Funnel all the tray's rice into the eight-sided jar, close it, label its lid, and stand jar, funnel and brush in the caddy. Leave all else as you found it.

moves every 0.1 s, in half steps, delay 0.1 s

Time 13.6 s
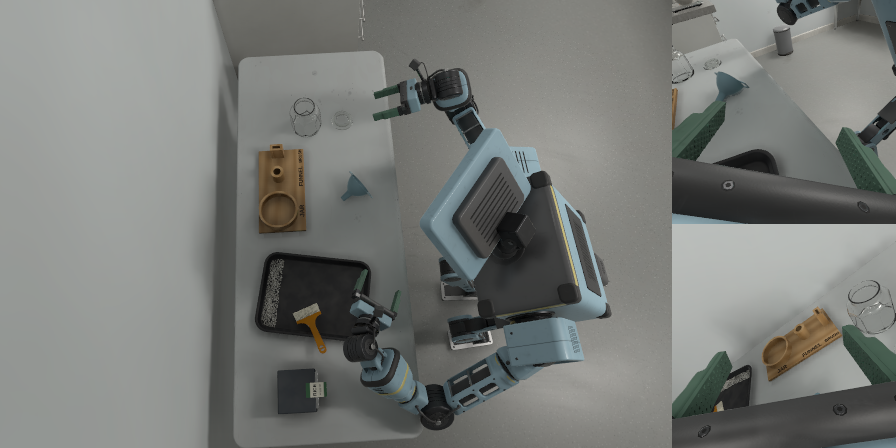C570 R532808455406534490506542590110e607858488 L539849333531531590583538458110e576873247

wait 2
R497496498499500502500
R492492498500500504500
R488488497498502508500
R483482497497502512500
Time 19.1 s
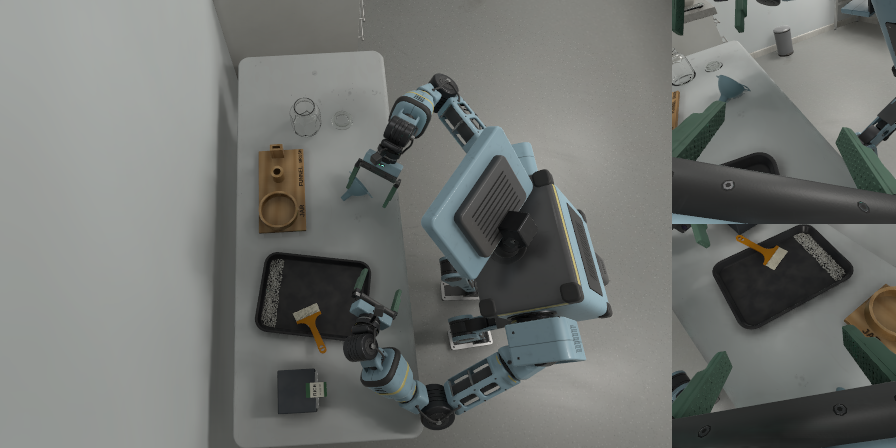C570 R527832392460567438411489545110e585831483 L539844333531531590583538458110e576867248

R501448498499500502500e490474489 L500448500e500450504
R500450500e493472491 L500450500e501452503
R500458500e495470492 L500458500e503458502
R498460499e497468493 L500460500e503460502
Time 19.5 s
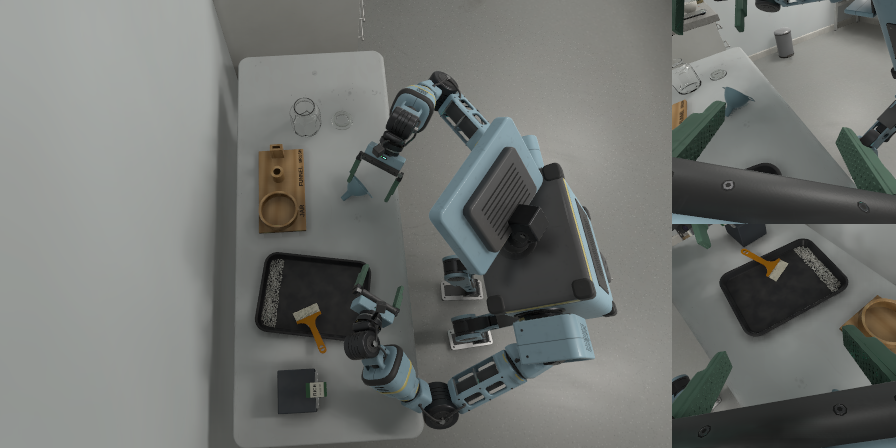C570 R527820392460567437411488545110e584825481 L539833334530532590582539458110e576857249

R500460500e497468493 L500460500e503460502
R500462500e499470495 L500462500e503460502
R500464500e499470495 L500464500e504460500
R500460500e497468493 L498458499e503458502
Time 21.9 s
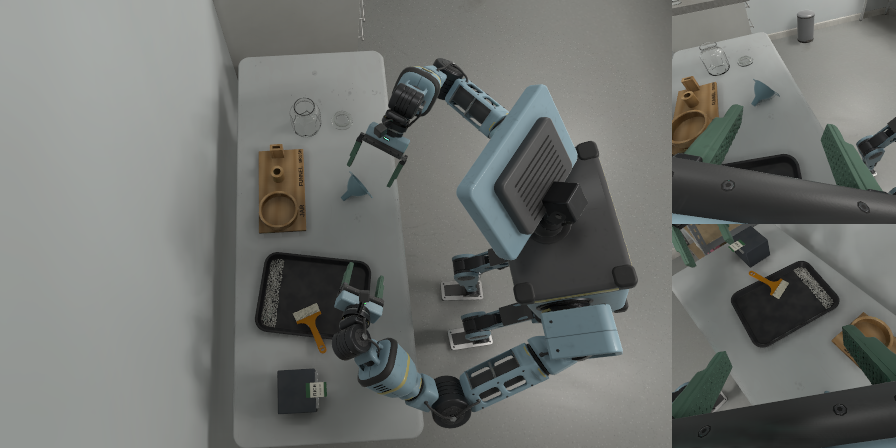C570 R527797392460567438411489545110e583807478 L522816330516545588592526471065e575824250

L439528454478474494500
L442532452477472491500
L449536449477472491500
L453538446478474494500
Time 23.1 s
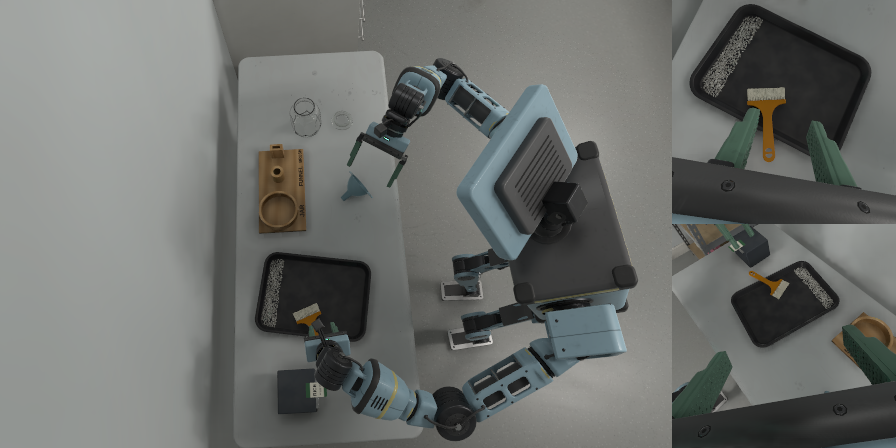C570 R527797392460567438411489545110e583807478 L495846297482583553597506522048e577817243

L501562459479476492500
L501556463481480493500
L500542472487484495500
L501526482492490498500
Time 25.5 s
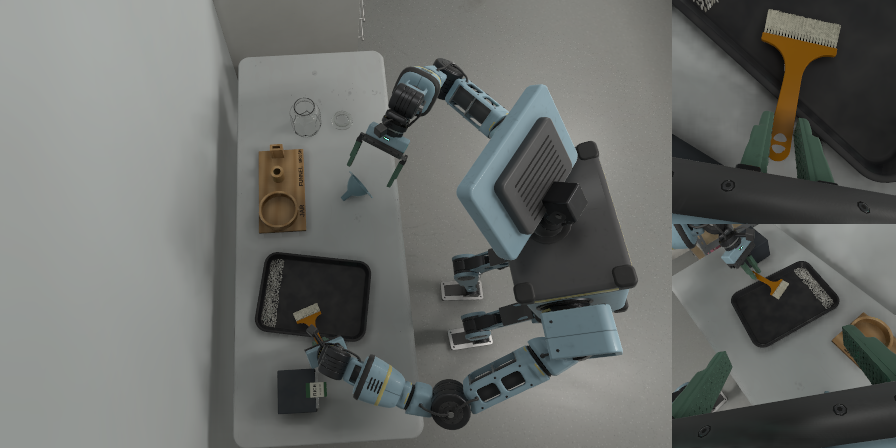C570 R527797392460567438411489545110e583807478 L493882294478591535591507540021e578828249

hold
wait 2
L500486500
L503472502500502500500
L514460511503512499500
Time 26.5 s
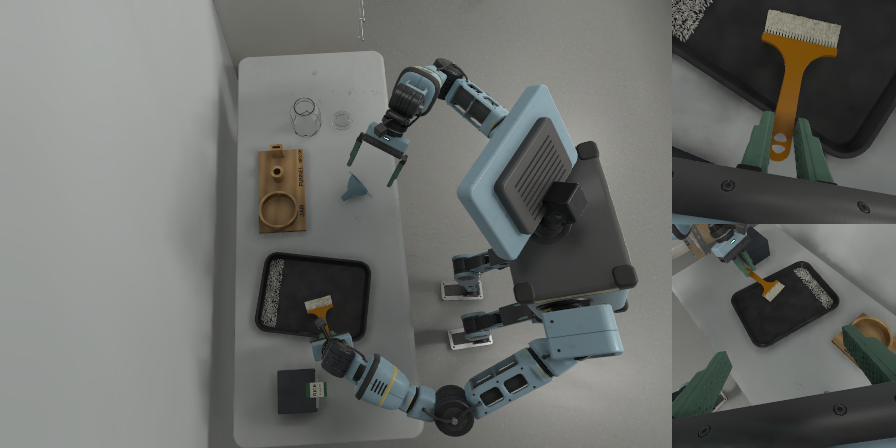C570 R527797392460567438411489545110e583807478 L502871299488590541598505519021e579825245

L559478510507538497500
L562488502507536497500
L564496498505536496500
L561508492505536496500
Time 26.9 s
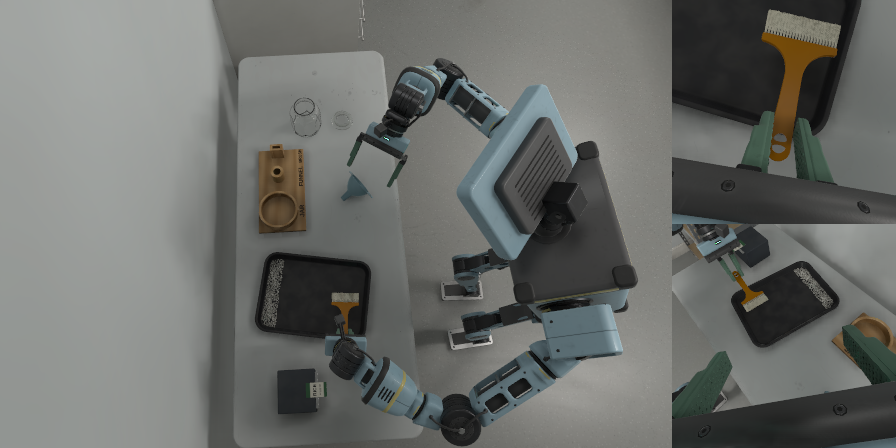C570 R527797392460567438411489545110e583807478 L515868299502589546600502491021e583825239

L557520487505538496500
L549532485505538496500
L541542482505536496500
L531548479505536496500
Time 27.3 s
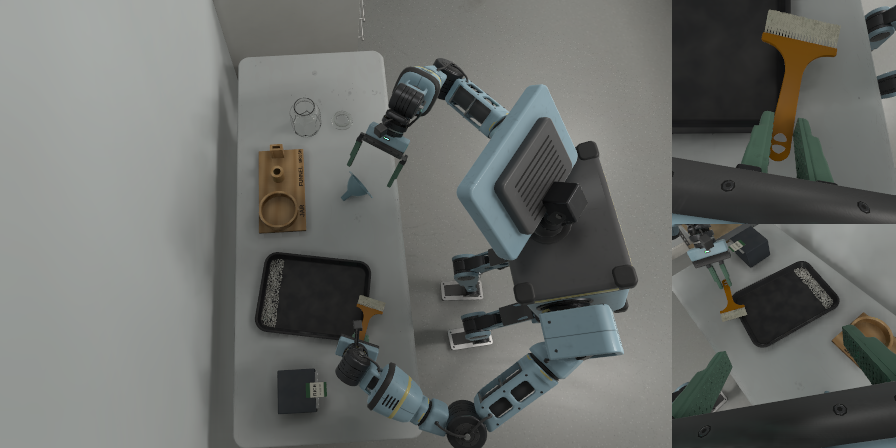C570 R527797392460567438411489545110e583807478 L526874296518587547593501463021e586828237

L526552480505536496500
L519550483504532498500
L515544486501524498500
L510536492501514498500
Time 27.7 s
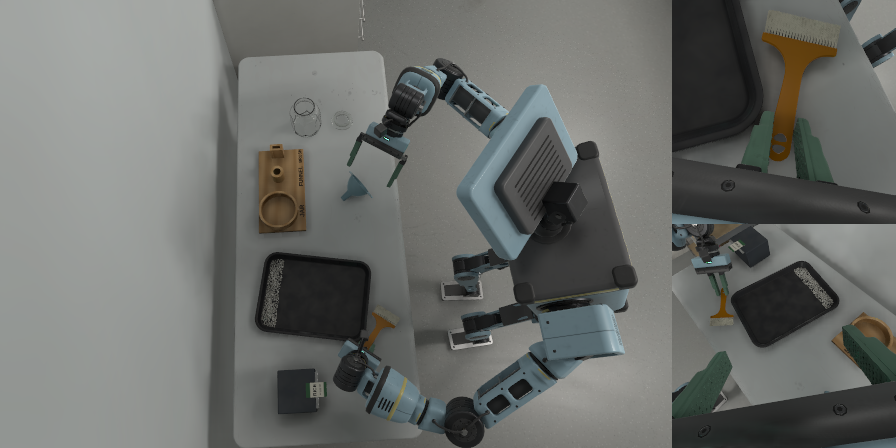C570 R527797392460567438411489545110e583807478 L531885292531585543582500442021e586831240

L502528497
L500516500
hold
hold
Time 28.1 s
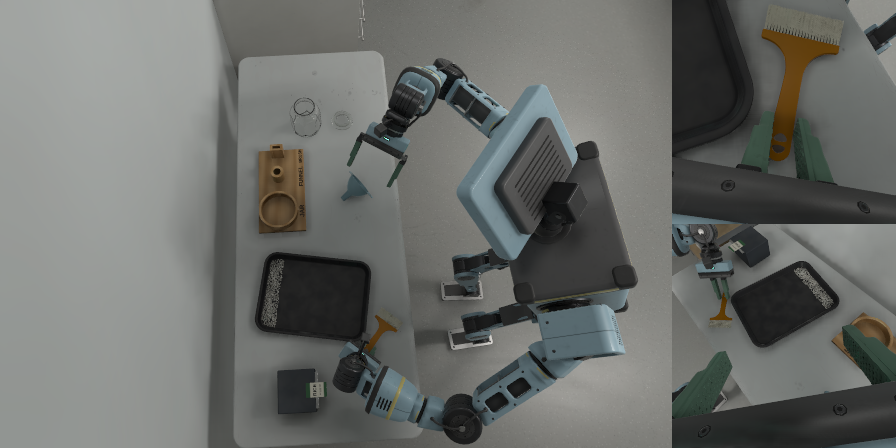C570 R527797392460567438411489545110e583807478 L532889292532584543580500440021e586832241

L500500500499500502519
hold
hold
hold
hold
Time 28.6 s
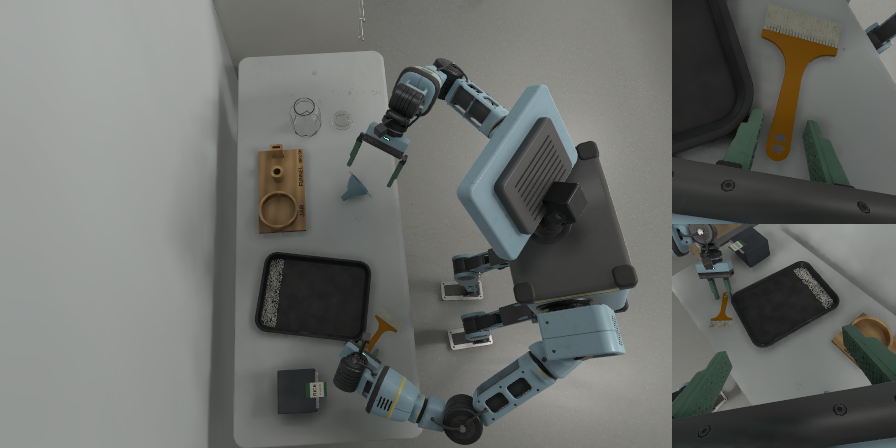C570 R527797392460567438411489545110e583807478 L532889292531585543580500440040e586832241

hold
R490504508501504498500 L496490495
R478510517499508497500 L492478490
R462518533500516496500 L488460481
R445526549501522494500 L492446474501496498500
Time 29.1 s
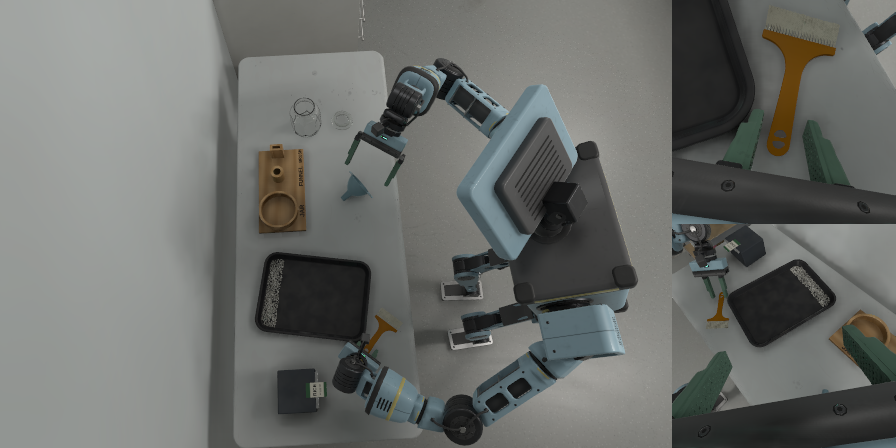C570 R523798395458568439413490549110e584807478 L530885290531585543580500440040e585830240

R437530563502526492500 L515434474501484498500
R436534573502530492496 L543432479500472500500
R441534579502530492500 L558432481502468501500
R448534583502530492500 L561434480503468499500
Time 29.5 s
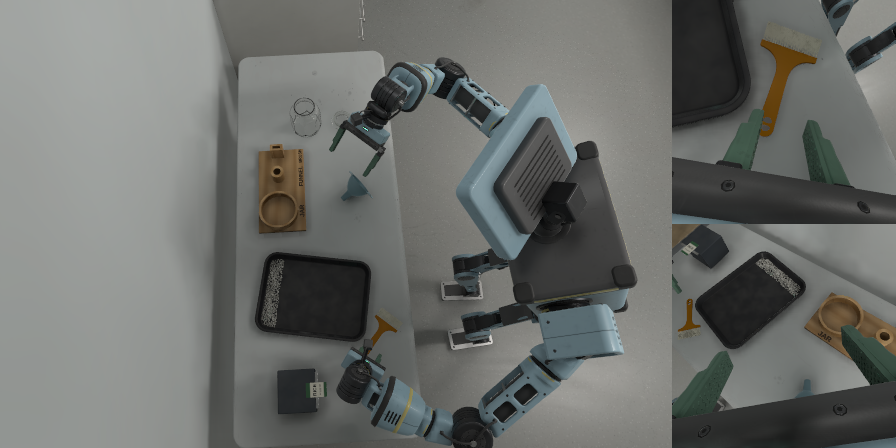C570 R509805409451571450425495566106e587808480 L536871285525585547588501453040e595826226

R449534586502530492500 L561436480503468499500
R451536587502530492500 L561436480503468499500
R453536586502532492500 L561436480503468499500
R457536588502532492497 L558438481503468499500
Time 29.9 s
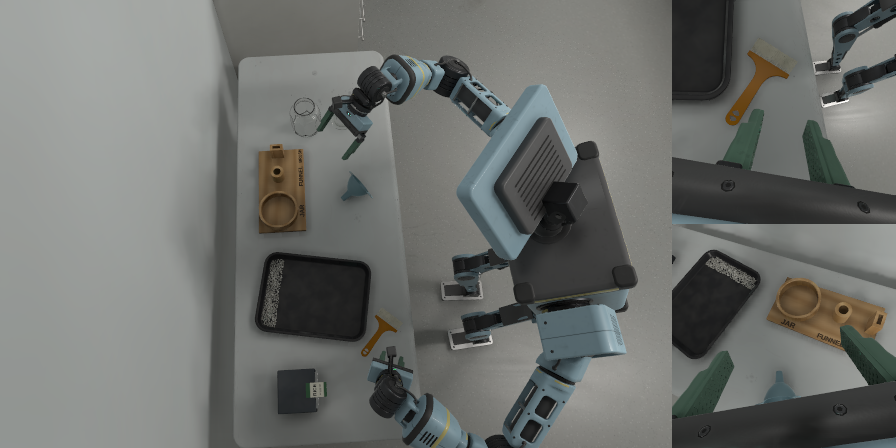C570 R498813428446575462441498581106e589808481 L549856280512584553597501476040e612819213

R460536590501530494500 L552440482503470499500
R462538591501530494500 L544448484503474499500
R464540592502530492500 L531462491502482501500
R468542590503530490500 L517478494502490501500
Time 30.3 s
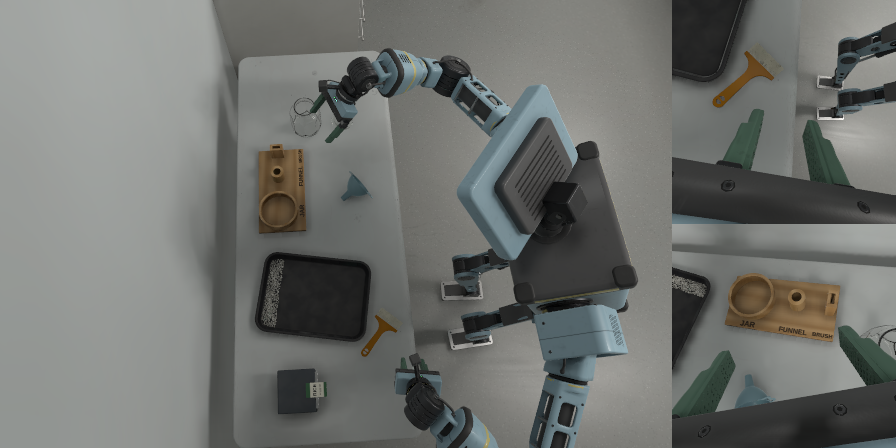C570 R489821449443579476462501592103e589809481 L560844276500584555600502498040e626809206

R472546590502530492500 L507490497
R475546590502530492500 L503496499501500498500
R482550589504532493500
R488554586504530493500 L498500499500500500500
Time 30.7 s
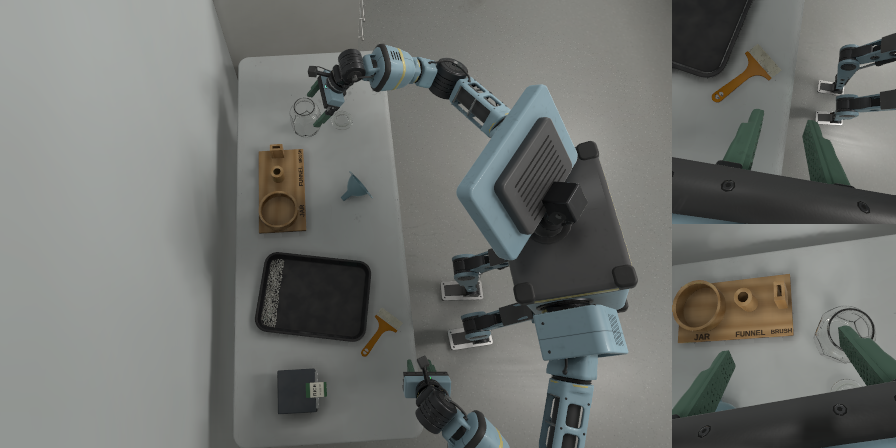C570 R483832469445583490484502599103e587810479 L562842276498583556600502501040e628808205

R495554579502528492500
R498548566501524494500
R500536547502518497500
R502522529502512497500
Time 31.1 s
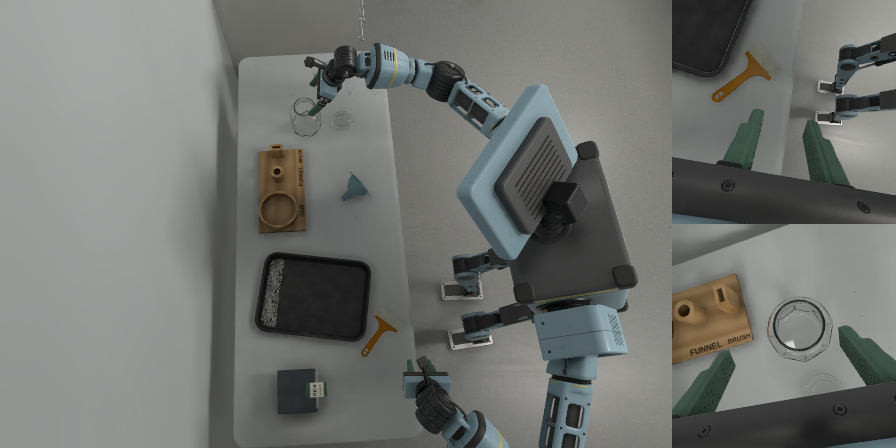C570 R482843485449586501504501600103e586811478 L561842276498583556600502501040e628808205

R501510514
hold
hold
hold
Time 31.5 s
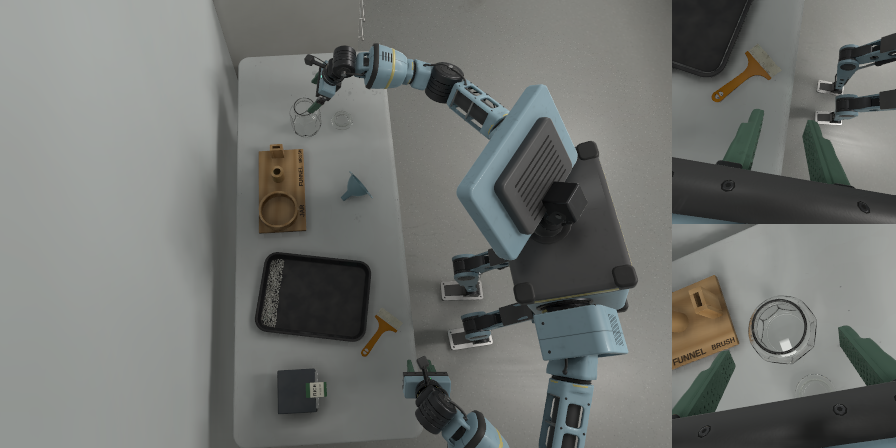C570 R482845488450586504508500600103e585811478 L561842276498583556600502501040e628808205

R495508497
R489520496
R481538493
R475550495
R472550497
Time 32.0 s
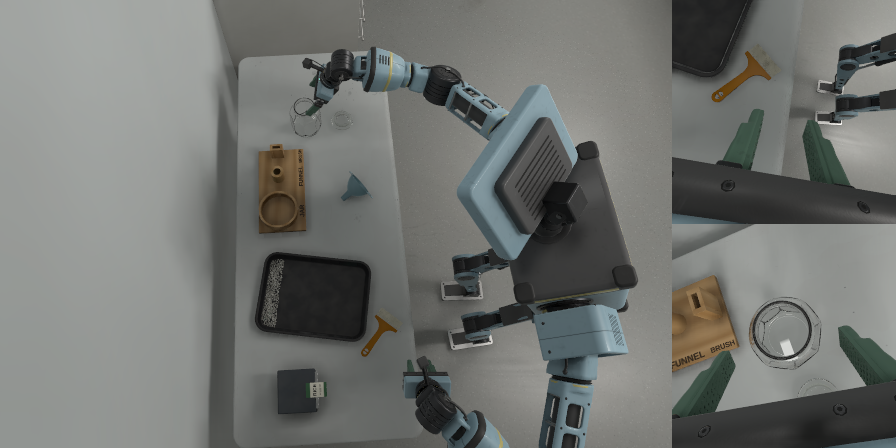C570 R479851487450586504508500600103e582814474 L561842276498583556600502501040e628808205

R474546501
R481536500
R487524499
R493510500
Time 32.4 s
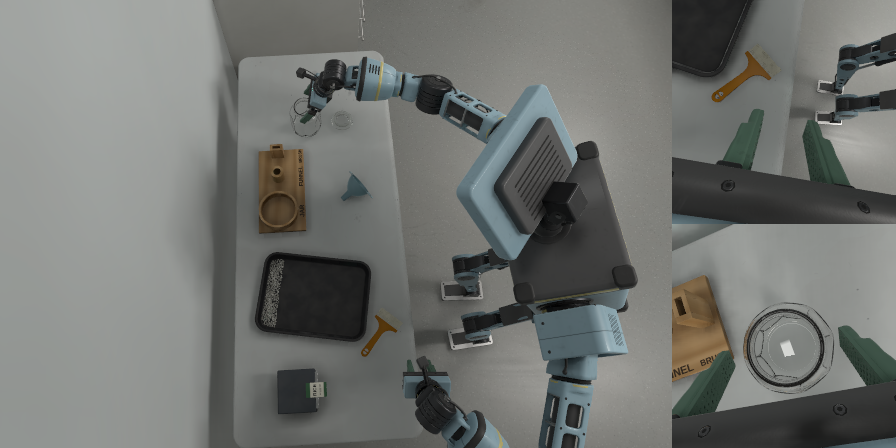C570 R473861486450587504507500600103e577816469 L561842276498583556600502501040e628808205

hold
hold
R500500500500500500460
R500500500500500500460
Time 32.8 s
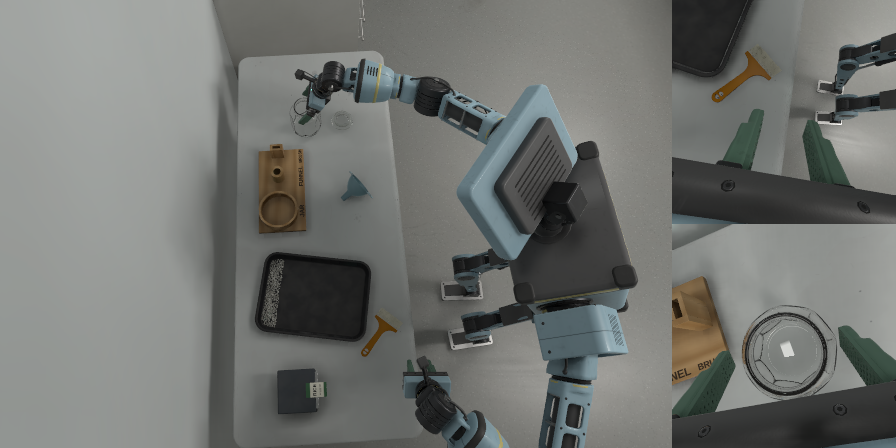C570 R473861487450586504508500600103e576816469 L561842276498583556600502501040e628808205

R500500500500500500460
R500500500500500500460
R500500500500500500460
R500502500500500500490
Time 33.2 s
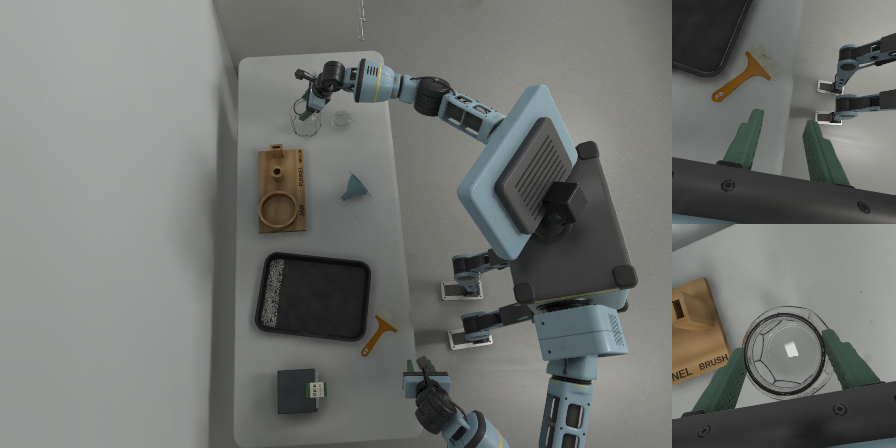C570 R473861486450586503508501600073e576816469 L561842276498583556600502501040e628808205

R500502500500500500490
R500502500503500499490
hold
hold
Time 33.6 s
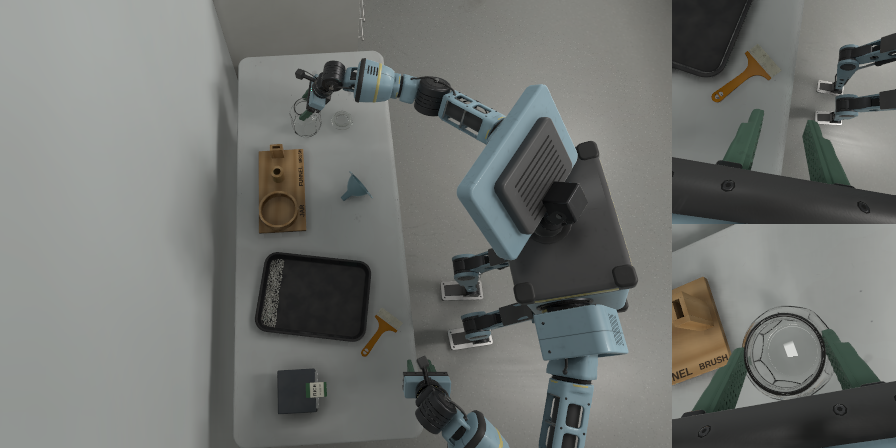C570 R473861486449586503508500600073e576816469 L561842276498583556600502501040e628808205

L499500502
hold
hold
L500500500
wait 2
R499490502
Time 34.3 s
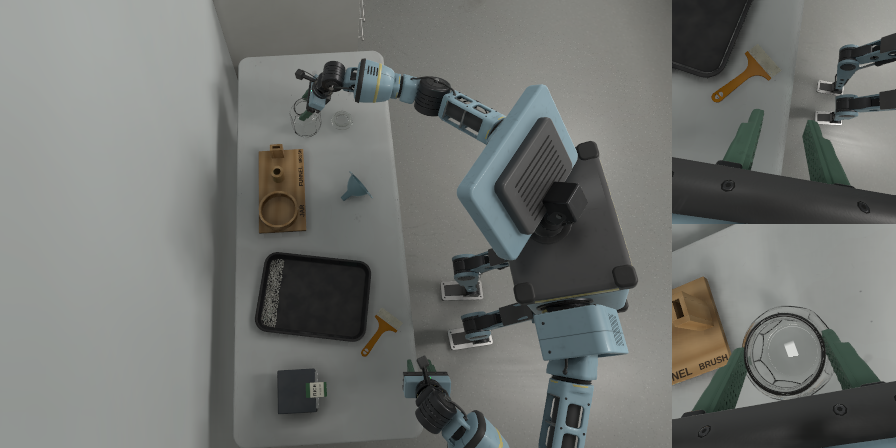C570 R473861486449586503508501600073e577816469 L561842276498583556600502501040e628808205

R500478496500498500500
R500466469499494502500
R503466439500490500500
R510472417500484500500
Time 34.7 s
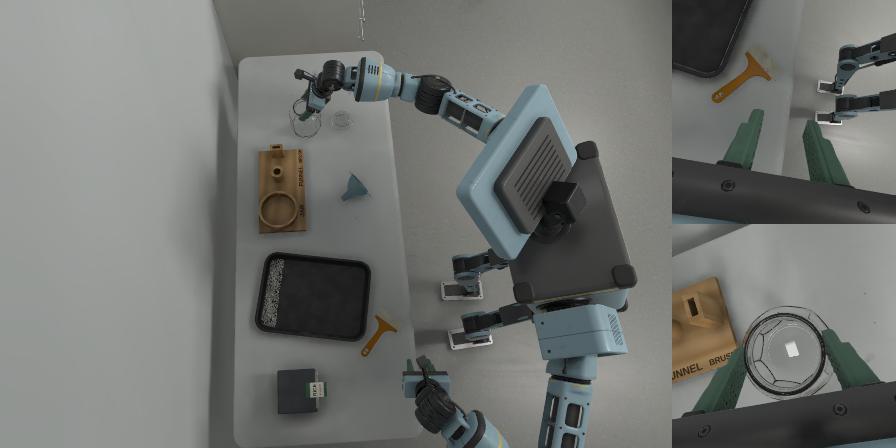C570 R473856480450587502503500600073e578815470 L561842276498583556600502501040e628808205

R515478404499480502500
R520480400499480502500
R527480400500480500500
R529480401500478500500
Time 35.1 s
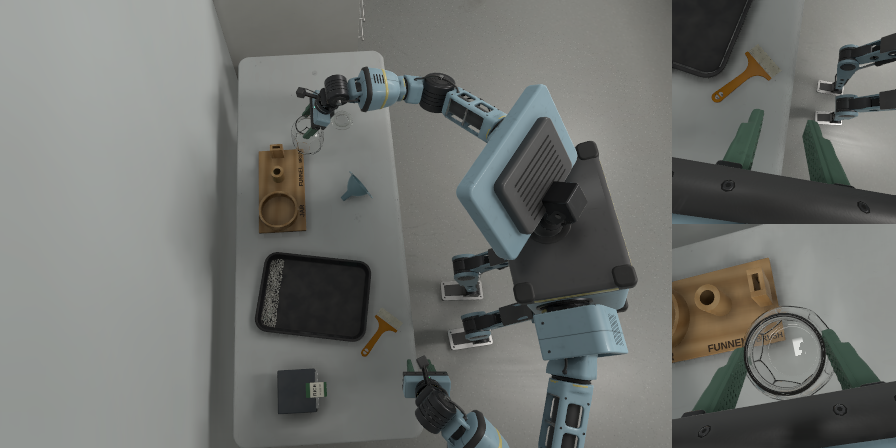C570 R478852458450586494488500599073e581817473 L561842276498583556600502501040e628808205

R532482403498478499500
R534482404497480501500
R537484403499480502500
R537486403500480500500
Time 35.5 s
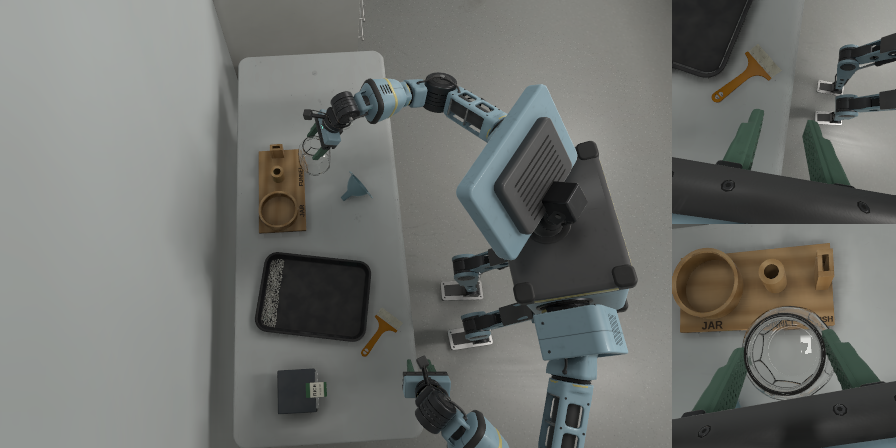C570 R486848437451586486473500596073e582818473 L561842276498583556600502501040e628808205

R539488402500480500500
R540490405500480500500
R543494407498478499500e492504490
R546496406497478501500e490504489
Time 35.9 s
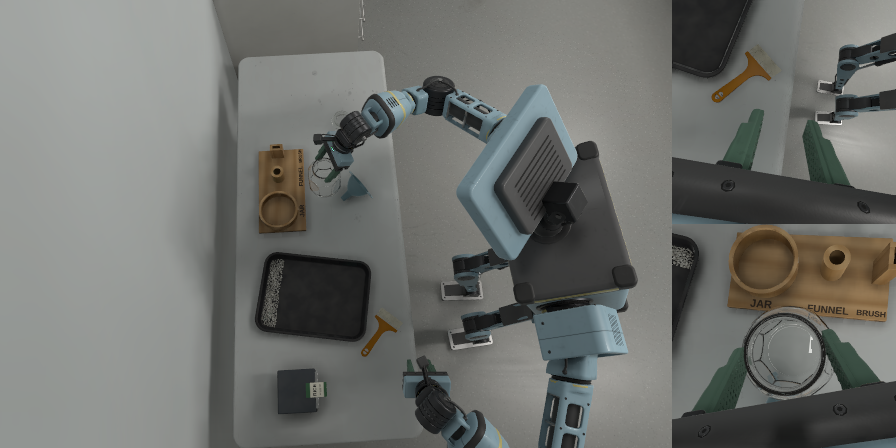C570 R495847415455587479458500591073e580820471 L561842276498583556600502501040e628808205

R549502410500480500500
R551512410500480500500
R551520414500480500500
R556532422498480499500
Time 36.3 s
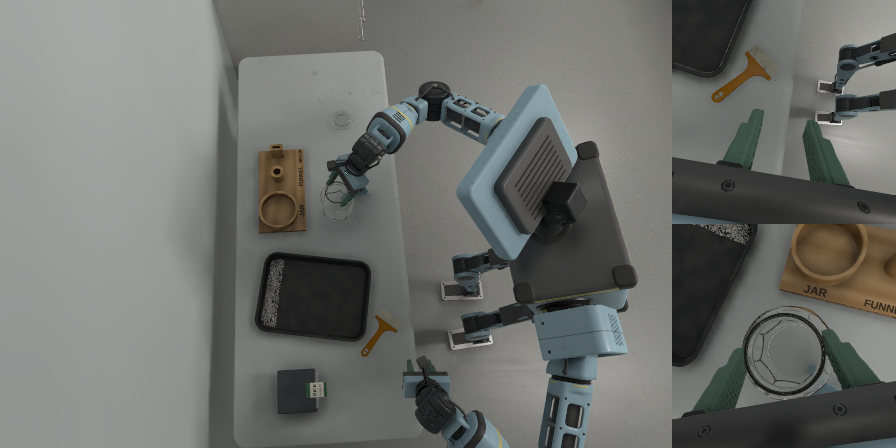C570 R506850396458586472444500583073e578823467 L561842276498583556600502501040e628808205

R555540430498480499500
R545542448500482500500
R532538466500488500500
R518530481500494500500
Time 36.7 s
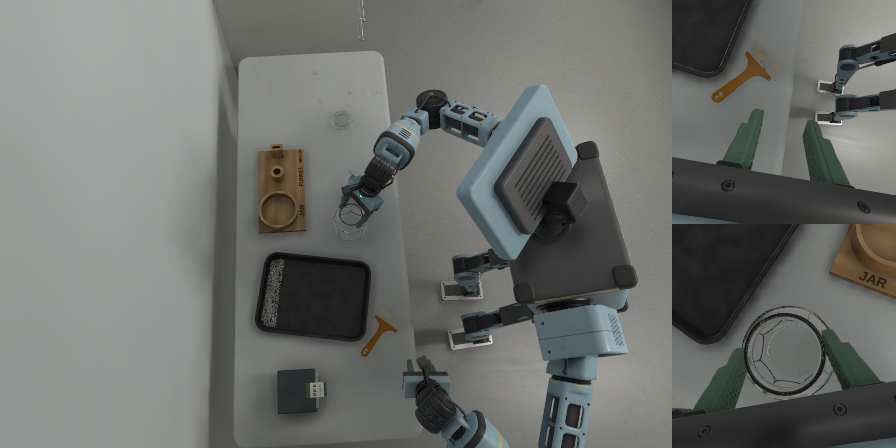C570 R516859384462586467434500575073e579829465 L561842276498583556600502501040e628808205

R509522493500498500500
R502512501
hold
R500510500
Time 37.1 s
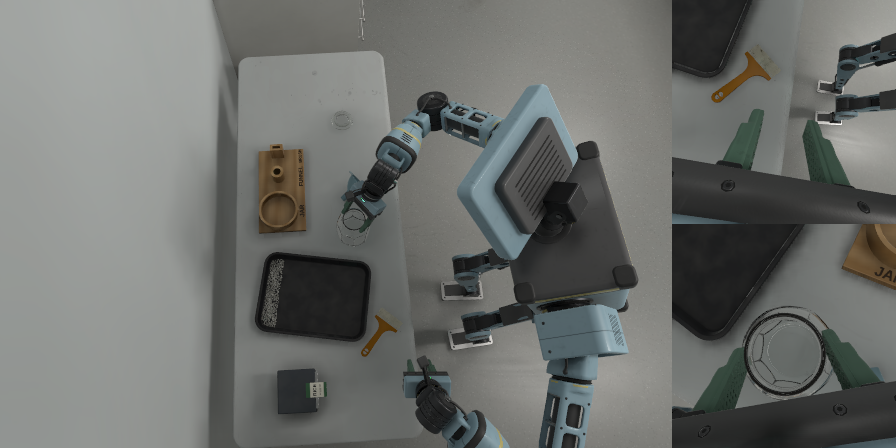C570 R517861383462586466434501575073e580830465 L562842276498583556600502501040e628808205

hold
R500498500500500500500
hold
hold
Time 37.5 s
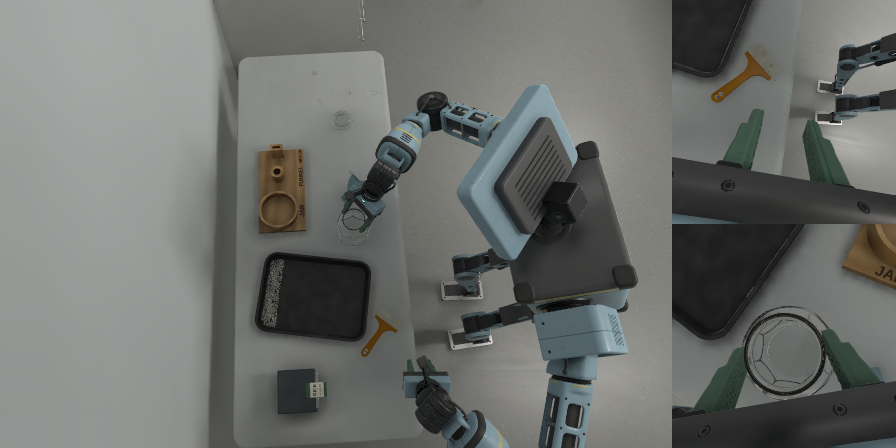C570 R517861383462586466433501575073e579830465 L561842276498583556600502501040e628808205

hold
hold
R500500500500500500527
hold
hold
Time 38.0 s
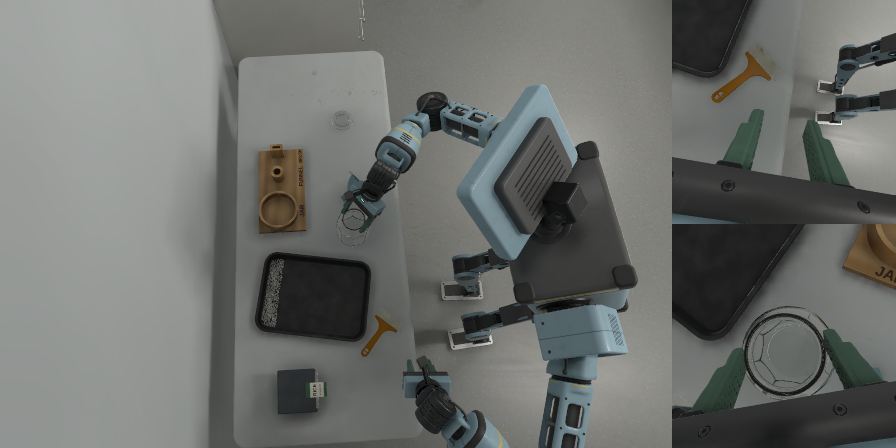C570 R517861383462586466433501575090e579830464 L561842276498583556600502501040e628808205

hold
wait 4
R504496505
R512488512503500499500
R516470524501504498500
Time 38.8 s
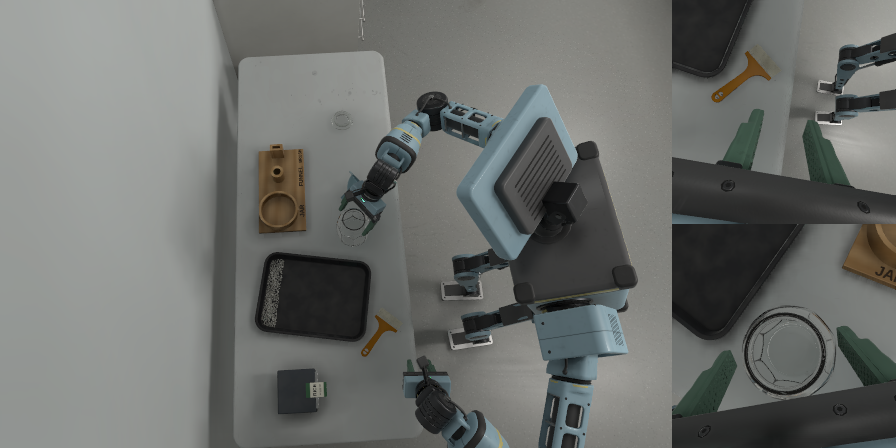C570 R517860383463586466433501575100e580829466 L561842276498583556600502501040e628808205

R518458536499508495470
R513466549495516488500
R505484559491522483460
R503500562488526481460
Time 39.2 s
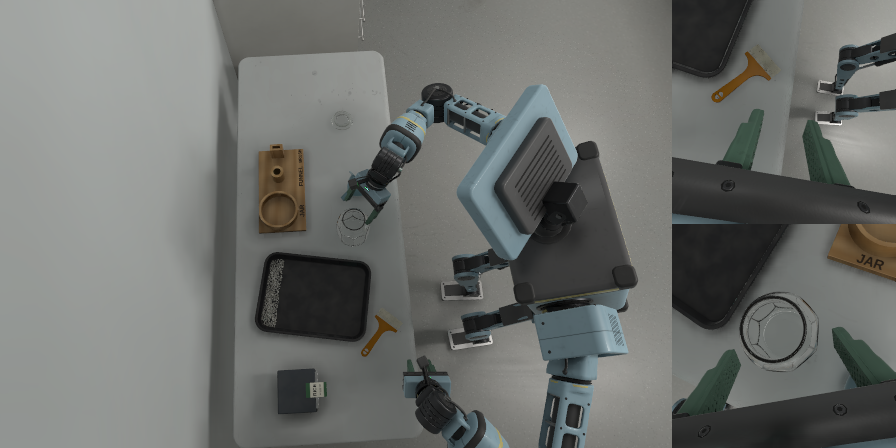C570 R521853392465588467441506580077e584824472 L561842276498583556600502501040e628808205

R507508562488526481464
R512514563489526479500
R514518562489526479500
R516522559489526479500
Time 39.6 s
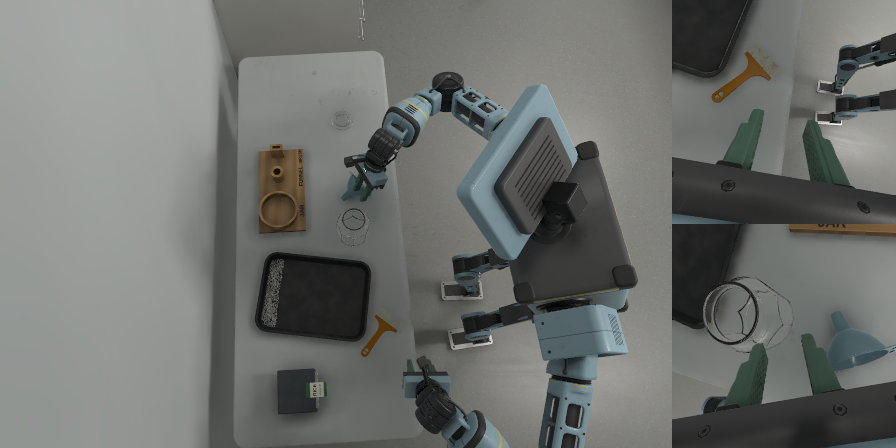C570 R522855406472590465460522589034e593820480 L561842276498583556600502501040e628808205

R518522555490524482500
R523524548491524483500
R521524538491520483500
R517520526493514489500
